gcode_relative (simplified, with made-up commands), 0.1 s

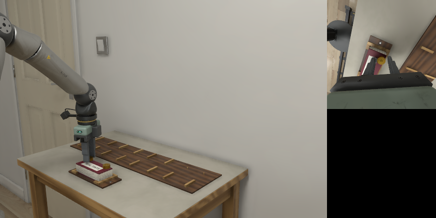R 492 199 55, 0 0 -100, 89 45 0, 35. Base. Camera -134 -690 466, 74 64 -22, 65 -76 -1

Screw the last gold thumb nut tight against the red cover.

G91 G1 X0.0 Y0.0 Z0.0 A0.2 B0.2 C11.4 S35.2
